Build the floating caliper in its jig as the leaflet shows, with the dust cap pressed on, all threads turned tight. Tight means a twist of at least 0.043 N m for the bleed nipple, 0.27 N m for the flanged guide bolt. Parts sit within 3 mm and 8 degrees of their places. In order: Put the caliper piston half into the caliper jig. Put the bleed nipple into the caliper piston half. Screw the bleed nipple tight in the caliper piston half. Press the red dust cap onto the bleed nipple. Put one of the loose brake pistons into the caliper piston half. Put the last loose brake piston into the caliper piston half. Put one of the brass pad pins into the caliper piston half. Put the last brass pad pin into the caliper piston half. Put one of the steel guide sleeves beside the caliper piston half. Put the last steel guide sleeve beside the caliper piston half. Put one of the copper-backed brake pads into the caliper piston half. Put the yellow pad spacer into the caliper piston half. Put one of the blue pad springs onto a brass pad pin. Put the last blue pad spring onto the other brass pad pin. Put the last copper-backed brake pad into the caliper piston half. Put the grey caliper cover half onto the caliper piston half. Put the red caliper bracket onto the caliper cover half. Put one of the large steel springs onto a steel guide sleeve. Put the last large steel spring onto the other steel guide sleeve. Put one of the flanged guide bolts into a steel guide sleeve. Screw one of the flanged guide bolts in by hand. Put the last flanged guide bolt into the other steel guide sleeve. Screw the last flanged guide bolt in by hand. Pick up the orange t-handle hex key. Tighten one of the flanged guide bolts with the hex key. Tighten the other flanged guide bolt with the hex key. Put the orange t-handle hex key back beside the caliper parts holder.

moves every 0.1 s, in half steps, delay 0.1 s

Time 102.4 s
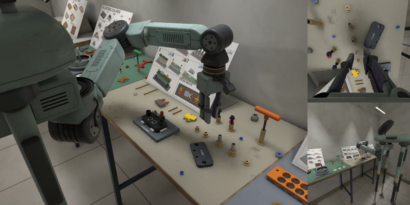C531 R540616416499600500410499456026e465565469

R535538477
R520540490
R508532498
R500516500
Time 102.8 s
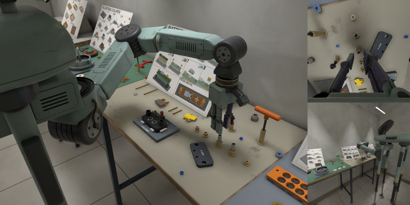C531 R547623412499600500410500456026e475568466

hold
hold
R499516503
R499534503
